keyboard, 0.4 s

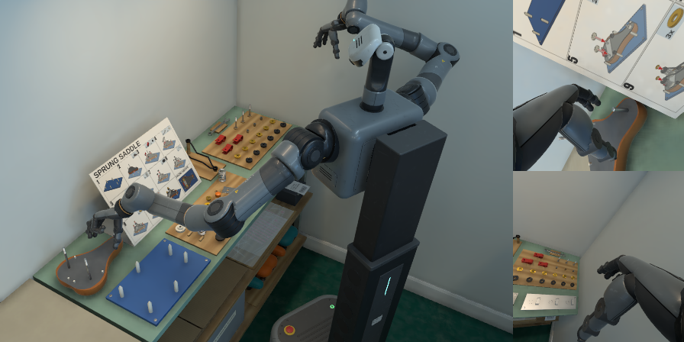R 299 790 1778, 0 100 0, -54 0 84, 96, tips 17 -13 122, 29 106 123, 6 107 125, -18 107 121. L -469 1204 1145, -24 87 -44, 88 0 -48, 82, tips 17 2 124, 28 -97 125, 6 -97 125, -13 -40 67. Base. Camera 1287, 2 62 79, 100 -3 0

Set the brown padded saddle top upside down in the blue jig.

L> d2 f33 w1 i2 l1 x3 thumb 0 3 -1 index 0 0 -1 middle 0 -1 0
